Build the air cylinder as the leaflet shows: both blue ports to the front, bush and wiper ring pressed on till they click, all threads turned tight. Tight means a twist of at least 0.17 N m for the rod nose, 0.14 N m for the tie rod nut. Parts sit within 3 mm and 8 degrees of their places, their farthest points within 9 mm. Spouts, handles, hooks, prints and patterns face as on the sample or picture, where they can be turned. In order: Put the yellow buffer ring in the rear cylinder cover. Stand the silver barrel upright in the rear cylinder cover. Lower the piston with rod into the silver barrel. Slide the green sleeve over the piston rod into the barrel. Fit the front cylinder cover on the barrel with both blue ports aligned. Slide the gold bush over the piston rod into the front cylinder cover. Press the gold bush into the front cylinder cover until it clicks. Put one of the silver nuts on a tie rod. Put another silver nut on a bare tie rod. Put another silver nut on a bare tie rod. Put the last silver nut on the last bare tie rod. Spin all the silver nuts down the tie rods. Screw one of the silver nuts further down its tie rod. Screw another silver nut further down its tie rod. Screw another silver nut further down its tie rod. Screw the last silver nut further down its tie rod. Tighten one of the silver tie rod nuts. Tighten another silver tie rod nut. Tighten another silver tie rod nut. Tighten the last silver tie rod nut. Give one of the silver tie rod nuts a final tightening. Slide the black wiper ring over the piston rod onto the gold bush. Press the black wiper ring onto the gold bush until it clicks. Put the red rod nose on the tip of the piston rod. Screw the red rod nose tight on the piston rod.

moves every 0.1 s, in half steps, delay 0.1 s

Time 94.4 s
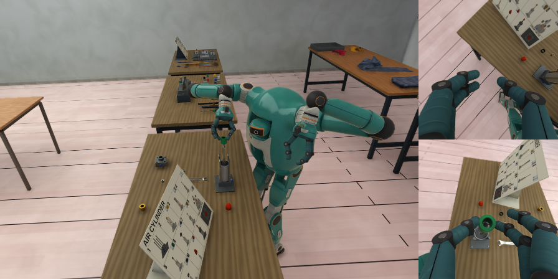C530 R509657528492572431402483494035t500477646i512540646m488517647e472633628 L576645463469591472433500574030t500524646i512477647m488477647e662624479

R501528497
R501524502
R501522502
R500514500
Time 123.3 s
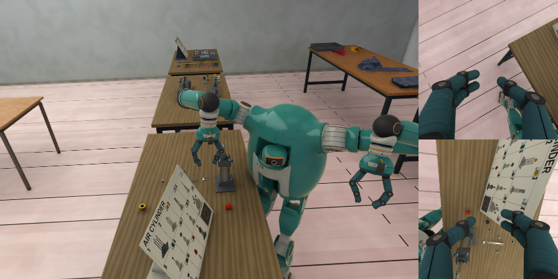C530 R488643462492598484402490484044t500469645i512530647m488530647e469608535 L616645404479591463413500549030t500524646i512477647m488477647e692624448

R402518540485502514500
R402520538487502515500e477516581
R402520538489502517500
R402518538493502514500
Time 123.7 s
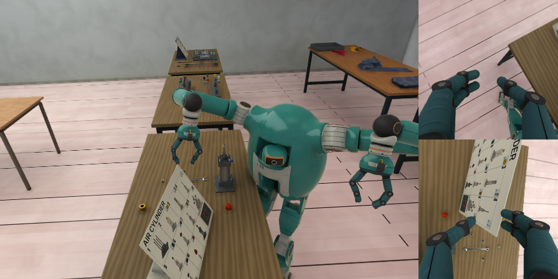C530 R463648471479594472404475488044t500469645i512530647m488530647e460613558 L616645404479591463413500549030t500524646i512477647m488477647e692623448

R401520536498502511500
R399518536502502510500
R401518536506502507500
R401524536509504502500
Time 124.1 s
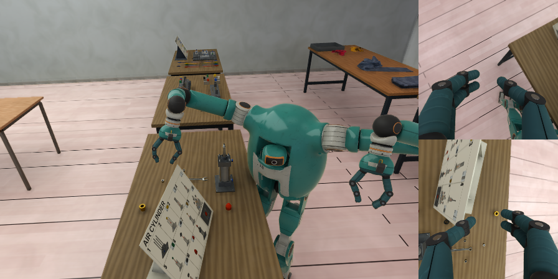C530 R441652480472592473406469489044t500469645i512530647m488530647e459618567 L616645404479591463413500549030t500524646i512477647m488477647e692623448

R403532534510504498500
R408542530513502493500
R414554529514502491500
R427570524514502489500
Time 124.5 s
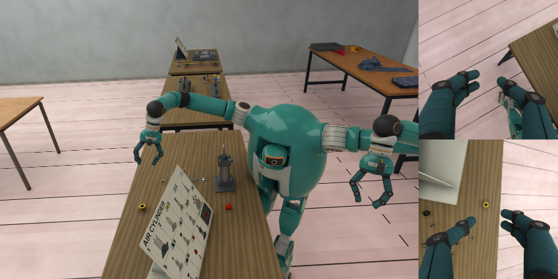C530 R422659486476595481404473489044t500469645i512530647m488530647e458621568 L616645404479591463413500549030t500524646i512477647m488477647e692623448

R441580521513502485500
R456592514515502482500
R467600509515502482500
R480606504514502481500
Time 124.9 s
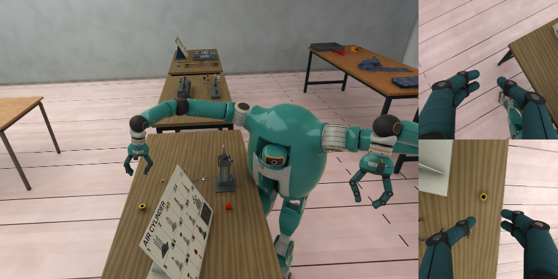C530 R410681491490599493401489488044t500469645i512530647m488530647e456631558 L616645404479591463413500549030t500524646i512477647m488477647e692623448

R490606502513502483500
R498602498508500488500
R500592498503500493500
R500570500502502498500
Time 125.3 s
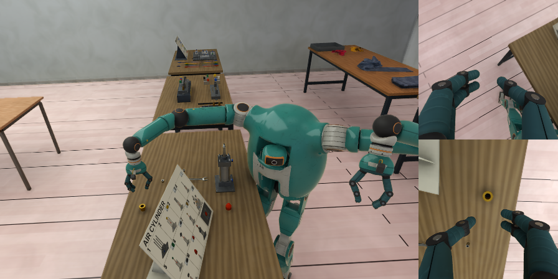C530 R409701491500600499401500488044t500469645i512530647m488530647e456639550 L616645404479591463413500549030t500524646i512477647m488477647e692623448

R500546500
R500522500
hold
R500500500
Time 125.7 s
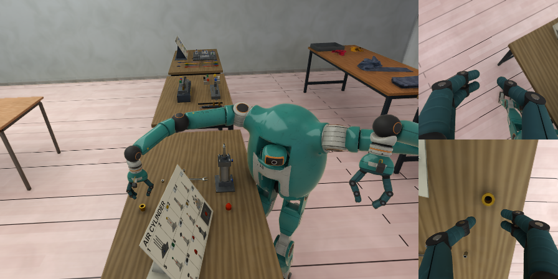C530 R409710491500600500401500489044t500469645i512530647m488530647e456645549 L616645404479591463413500549030t500524646i512477647m488477647e692623448

hold
R502502498m500499500
R502512489t500505499i500496499m500496499
R503524477t500502500i500498500m500498500
R504536471500498500500t500506499i500495499m500495499
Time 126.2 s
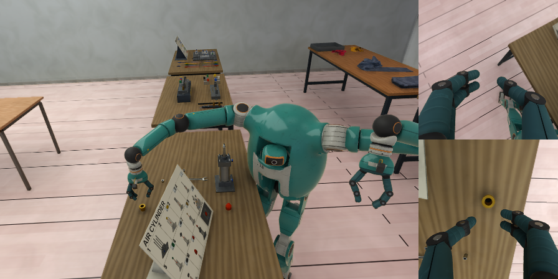C530 R409712489500600500401500489040t500471645i512528646m488528646e456645548 L616645404479591463413500549030t500524646i512477647m488477647e692623448

R502544471t500499500i500500501m500500501
R500540482m500501500
R500528492
R499514496
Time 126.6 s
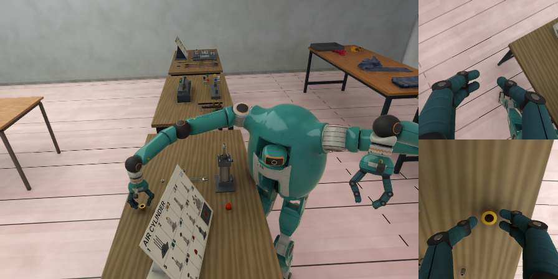C530 R410720484500600500401500488039t500472645i512528647m488527647e459651540 L616645404479591463413500549030t500524646i512477647m488477647e692623448

hold
hold
hold
R500498502t500504500i500494499m500495500
hold
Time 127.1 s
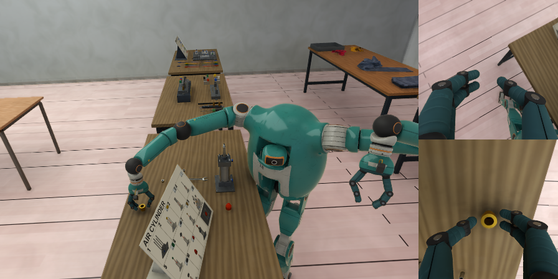C530 R410721484500600500401500488039t500472645i512527647m488527646e459652540 L616645404479591463413500549030t500524646i512477647m488477647e692623448

R500498500i500494499m500495500
Rt500504500i500495500m500495500
Ri500496500m500495500
Rt500504500i500496500m500495500
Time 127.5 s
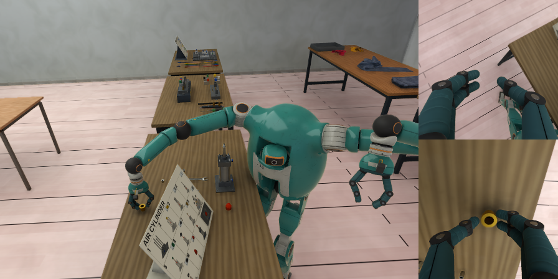C530 R410721484500600500401500488028t500476645i512521646m488522646e459651540 L616645404479591463413500549030t500524646i512477647m488477647e692623448

Rt500504500i500496500m500495500
Ri500496500m500501500
Rt500499500i500495500m500501500
R500496500t500510497i500492498m500490497
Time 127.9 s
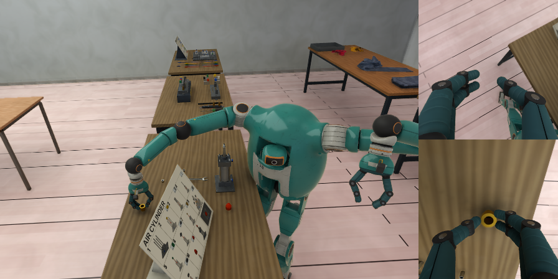C530 R410721484500600500401500488024t500478645i512518647m488521647e459651540 L616645404479591463413500549030t500524646i512477647m488477647e692623448

R500478500500502500500t500521491i500484493m500481493
R502458500500506500500t500520492i500487494m500484494
R510452500500510502500t500514494i500489496m500488496
R525456503500514502500t500506499i500494499m500493499
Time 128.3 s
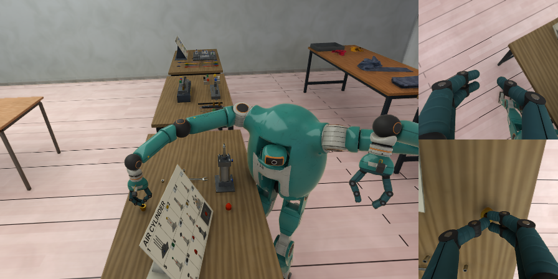C530 R411714484499600500400499492000t500496638i512505642m488505642e458647542 L616645404479591463413500549030t500524646i512477647m488477647e692623448

R548460502500522502500t500492507i500504505m500505505
R541476501500518500500i500504505m500504505
R516494500500508500500t500495505i500502503m500502503
Rt500501502i500497501m500497501
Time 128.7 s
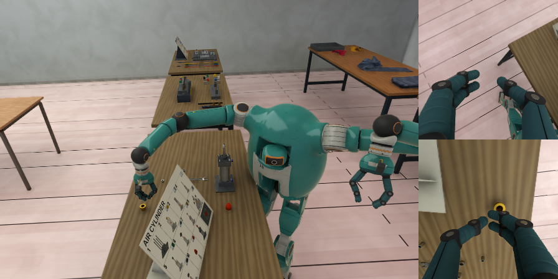C530 R418708484498600500400498503001t500490645i512508646m488508646e456643548 L616645404479591463413500549030t500524646i512477647m488477647e692623448

Rt500504500m500496500
Rt500505500
Rt500508496i500494497m500494497
R497502503500508500500t500503497i500499498m500499498
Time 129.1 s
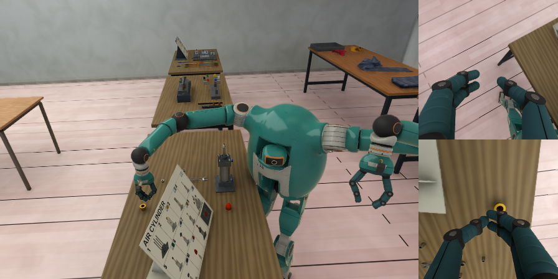C530 R418708484498600500400498504000t500493645i512505647m488505647e456643548 L616645404479591463413500549030t500524646i512477647m488477647e692623448

R491504506500518500500t500489500i500512500m500512500
R484506512500530498500t500477501i500520501m500524501
R479506515498542498500t500476502i500524501m500524501
R479506515498540500500
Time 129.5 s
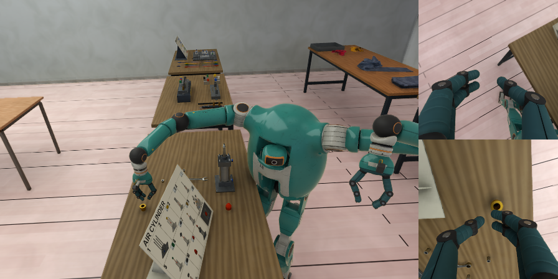C530 R415709486500600500402499521020t500480645i512516646m488518646e456644548 L616645404479591463413500549030t500524646i512477647m488477647e692623448

R484504512500530500500m500508500
R491502506500518500500
hold
hold
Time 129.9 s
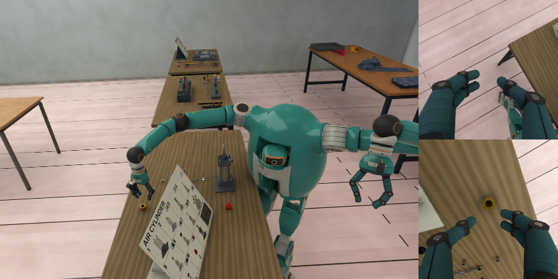C530 R412710488500600500408500540043t500469646i512529647m488529646e456644548 L616645404479591463413500549030t500524646i512477647m488477647e692623448

R496512493t500502500i500498500m500499500
R493526485t500503499m500498500
R492538481t500508498i500494499m500494499
R492540483t500501500i500499500m500499500
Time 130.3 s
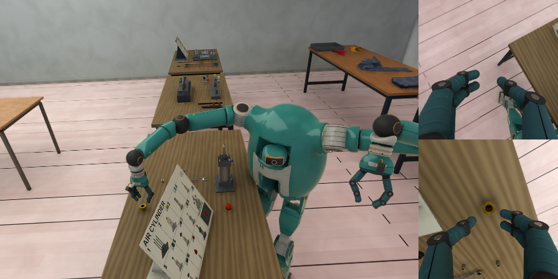C530 R411714486500600500408500540040t500471645i512528646m488528646e457646546 L616645404479591463413500549030t500524646i512477647m488477647e692623448

R495536489
R497526495500500500500t500497501
R498514498
Ri500501500
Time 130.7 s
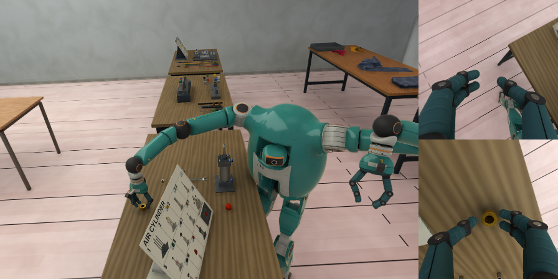C530 R410721484500600500408500540039t500472646i512527646m488528646e459651540 L616645404479591463413500549030t500524646i512477647m488477647e692623448

hold
hold
R500502500t500504500i500496500m500496500
R502502498t500505500
R502502498t500505500i500495500m500496500
